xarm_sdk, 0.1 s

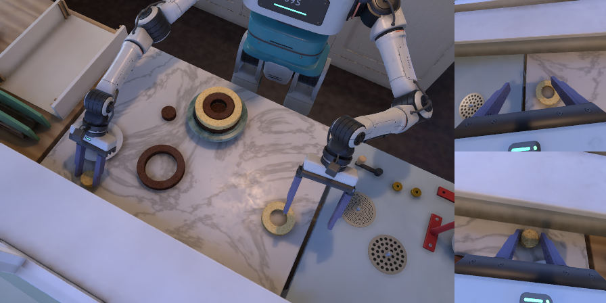R 779 -392 891, 61 -5 -79, -8 -100 0, 55. L 664 258 1012, 60 3 -80, 5 -100 0, 111. Base. Camera 980 111 1914, -40 -13 -91, -39 92 4
right.set_servo_cartesian([779.0, -392.0, 891.5, -179.8, -37.7, -4.7])
right.set_gripper_position(364)
left.set_servo_cartesian([664.4, 258.2, 1012.4, 179.9, -36.6, 2.8])
left.set_gripper_position(738)
base.move(0.0, 0.0, 0.0)

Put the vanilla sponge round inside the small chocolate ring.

right.set_servo_cartesian([779.6, -392.1, 890.5, -179.8, -37.7, -4.7])
left.set_servo_cartesian([664.5, 258.2, 1012.4, 179.9, -36.6, 2.8])
base.move(-0.2, 0.0, 0.0)
